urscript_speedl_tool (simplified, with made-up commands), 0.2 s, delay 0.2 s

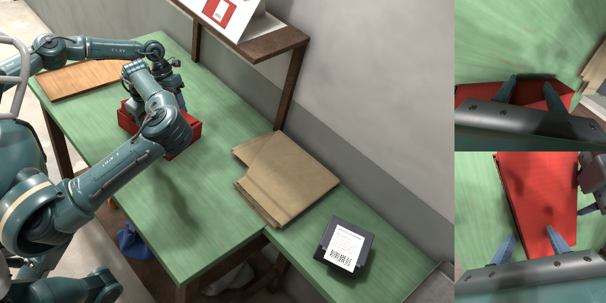R -136 878 935, 15 97 18, 60 -24 77, 64. L -69 939 1062, 39 87 -31, 68 -50 -54, 56. Base. Camera 1780, 8 72 68, 99 -11 0

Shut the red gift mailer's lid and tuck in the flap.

right: speedl(in_tool([-0.001, -0.023, 0.045, 0.43, 0.02, 0.01]), a=5)
right: rq_move(106)
left: speedl(in_tool([0.000, 0.000, 0.000, 0.00, 0.00, 0.00]), a=5)
left: rq_move(125)
set_base([0.000, 0.000, 0.00])
